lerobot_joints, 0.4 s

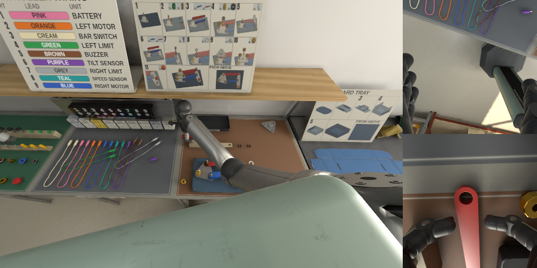R joints 27 -9 -23 73 14 -101 22, 582 -38 810, 0 -1 -100, 98 -20 0, 31, tips 0 -25 129, 23 103 129, 0 23 131, -23 103 129. L joints 9 139 6 117 -77 50 -148, 361 428 1262, 0 0 -100, 0 -100 0, 126, tips 0 76 145, 23 -74 147, 0 -74 147, -23 -74 147. Torso joints 783. Base. Head -13 56. Camera 123 -14 1498, 54 -13 -83, -22 -97 0
{"right_j1.pos": 26.8, "right_j2.pos": -8.8, "right_j3.pos": -23.3, "right_j4.pos": 73.0, "right_j5.pos": 14.1, "right_j6.pos": -101.4, "right_j7.pos": 22.3, "right_grip.pos": 24, "right_thumb_x.pos": 0.0, "right_thumb_y.pos": -25.0, "right_thumb_z.pos": 128.9, "right_index_x.pos": 23.0, "right_index_y.pos": 102.6, "right_index_z.pos": 129.2, "right_middle_x.pos": 0.0, "right_middle_y.pos": 23.4, "right_middle_z.pos": 130.8, "right_ring_x.pos": -23.0, "right_ring_y.pos": 102.7, "right_ring_z.pos": 129.1, "left_j1.pos": 9.3, "left_j2.pos": 138.8, "left_j3.pos": 5.7, "left_j4.pos": 117.5, "left_j5.pos": -77.3, "left_j6.pos": 49.7, "left_j7.pos": -148.2, "left_grip.pos": 100, "left_thumb_x.pos": 0.0, "left_thumb_y.pos": 75.7, "left_thumb_z.pos": 144.9, "left_index_x.pos": 23.0, "left_index_y.pos": -74.0, "left_index_z.pos": 146.6, "left_middle_x.pos": 0.0, "left_middle_y.pos": -74.0, "left_middle_z.pos": 146.5, "left_ring_x.pos": -23.0, "left_ring_y.pos": -74.0, "left_ring_z.pos": 146.5, "t1.pos": 783.4, "forward.pos": 0.0, "left.pos": 0.0, "turn_left.pos": 0.0, "pan.pos": -13.0, "tilt.pos": 55.9}

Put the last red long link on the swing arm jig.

{"right_j1.pos": 26.7, "right_j2.pos": -9.1, "right_j3.pos": -23.0, "right_j4.pos": 71.2, "right_j5.pos": 14.0, "right_j6.pos": -99.6, "right_j7.pos": 22.3, "right_grip.pos": 24, "right_thumb_x.pos": 0.0, "right_thumb_y.pos": -24.0, "right_thumb_z.pos": 128.9, "right_index_x.pos": 23.0, "right_index_y.pos": 101.9, "right_index_z.pos": 129.5, "right_middle_x.pos": 0.0, "right_middle_y.pos": 23.2, "right_middle_z.pos": 130.7, "right_ring_x.pos": -23.0, "right_ring_y.pos": 103.0, "right_ring_z.pos": 129.1, "left_j1.pos": 9.3, "left_j2.pos": 138.8, "left_j3.pos": 5.7, "left_j4.pos": 117.5, "left_j5.pos": -77.3, "left_j6.pos": 49.7, "left_j7.pos": -148.3, "left_grip.pos": 100, "left_thumb_x.pos": 0.0, "left_thumb_y.pos": 75.7, "left_thumb_z.pos": 144.9, "left_index_x.pos": 23.0, "left_index_y.pos": -74.0, "left_index_z.pos": 146.6, "left_middle_x.pos": 0.0, "left_middle_y.pos": -74.0, "left_middle_z.pos": 146.5, "left_ring_x.pos": -23.0, "left_ring_y.pos": -74.0, "left_ring_z.pos": 146.5, "t1.pos": 783.4, "forward.pos": 0.0, "left.pos": 0.0, "turn_left.pos": 0.0, "pan.pos": -12.9, "tilt.pos": 55.9}
